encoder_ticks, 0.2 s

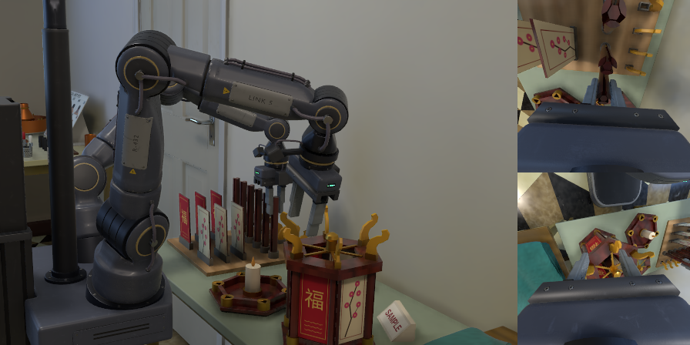R joints -18 -1 -51 93 -3 86 -32, 322 -407 292, 1 29 -96, 1 96 29, 56. L joints -7 47 14 74 -31 69 -60, 560 102 152, 0 0 -100, 100 -1 0, 21. Torso joints 447. Base. Camera -312 -1381 642, 47 85 -22, 88 -48 2
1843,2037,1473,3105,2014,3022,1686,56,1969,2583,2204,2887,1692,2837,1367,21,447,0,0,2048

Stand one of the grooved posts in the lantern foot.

1843,2036,1473,3105,2014,3022,1686,56,1962,2571,2208,2874,1698,2862,1364,0,447,0,0,2048
